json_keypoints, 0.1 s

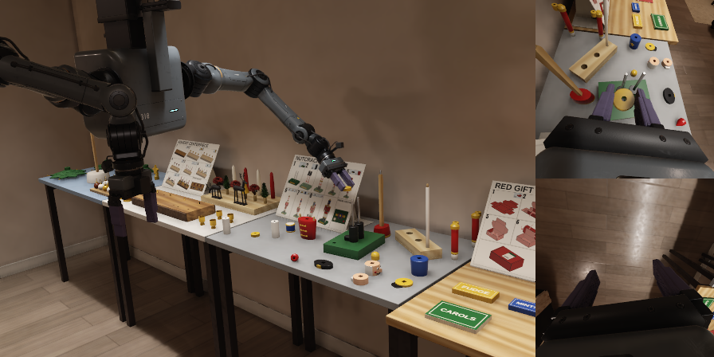R 349 -417 1160, 0 0 -100, 0 100 0, 94. L 474 558 1010, 69 -32 -64, -42 -91 0, 36. Base. Camera 1230 -1268 1532, -50 83 -23, 86 50 -7
{"right": {"points": [348.7, -416.5, 1280.2, 348.7, -473.5, 1160.1, 348.7, -359.5, 1160.2]}, "left": {"points": [390.2, 597.0, 1086.8, 461.7, 532.8, 1009.5, 485.4, 584.0, 1009.6]}, "base": [0.0, 0.0, 0.000]}

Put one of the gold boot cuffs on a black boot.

{"right": {"points": [348.8, -416.6, 1280.2, 348.8, -473.6, 1160.2, 348.8, -359.6, 1160.2]}, "left": {"points": [407.9, 587.9, 1085.7, 487.0, 540.0, 1008.5, 495.6, 558.5, 1008.5]}}
